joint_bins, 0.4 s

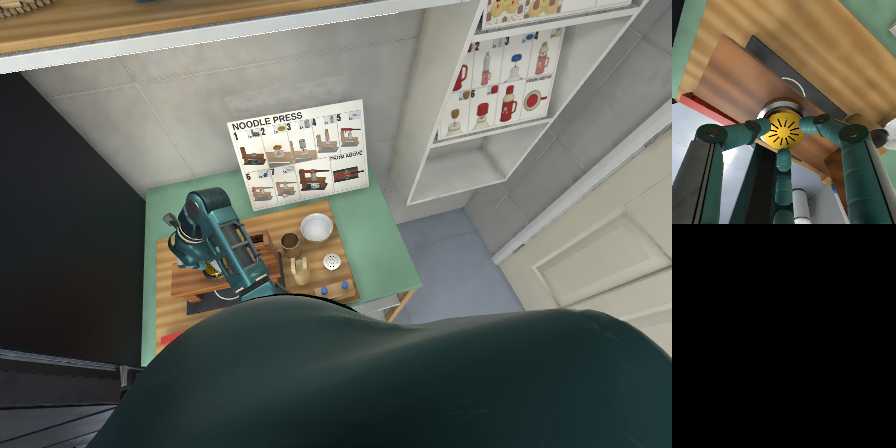R joints -6 20 93 39 -98 114, 494 116 175, 2 0 -100, -12 -99 0, 40, tips 0 -26 150, 25 14 151, -25 15 151. Torso joints 832. Base. Camera 90 -30 890, 44 -22 -87, -45 -89 0

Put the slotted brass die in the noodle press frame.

128 127 122 127 134 123 42 128 128 128 128 128 128 128 128 128 128 128 128 128
